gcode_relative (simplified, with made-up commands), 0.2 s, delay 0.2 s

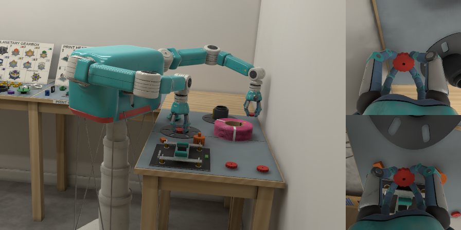R 320 60 924, 1 0 -100, 100 -8 1, 39, tips 0 -24 123, 27 0 122, 0 28 123, -26 0 123. L 443 560 924, -1 0 -100, -27 -96 0, 39, tips 0 26 122, 26 0 122, 0 -26 122, -26 0 122. Base. Camera 1240 -1338 1471, -54 79 -28, 81 58 6

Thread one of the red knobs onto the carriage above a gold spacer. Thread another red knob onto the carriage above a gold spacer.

T1 G91 G1 X3.1 Y-2.8 Z4.8 A0.7 B-0.7 C1.0 S24.4
T2 G91 G1 X0.0 Y0.0 Z0.0 A0.0 B0.0 C0.0 S23.9
